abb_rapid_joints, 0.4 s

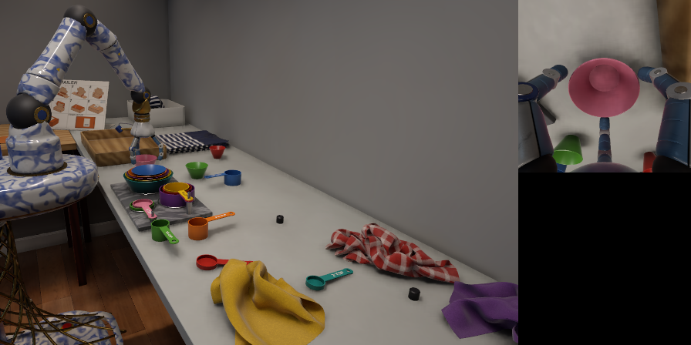R joints -35 33 -8 113 8 35 -16, 431 202 54, -1 0 -100, 79 61 -1, 106, tips 0 -63 146, 50 29 146, -53 31 147. Torso joints 577. Base. Camera 65 -1258 503, 50 80 -33, 85 -52 4
MoveAbsJ [-35.2,32.9,-8.2,113.0,7.8,35.2,-16.1], vmax, fine, tool0;
g_MoveTo 105.8;
Set_thumb [0.0,-63.2,146.3];
Set_index [50.4,29.1,146.3];
Set_middle [-53.0,30.7,146.5];
Set_torso [577.5];
Set_base [0.0,0.0,0.0];

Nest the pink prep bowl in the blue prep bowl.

g_MoveTo 93.1;
Set_thumb [0.0,-55.7,146.2];
Set_index [46.2,26.9,146.2];
Set_middle [-49.9,29.4,146.4];
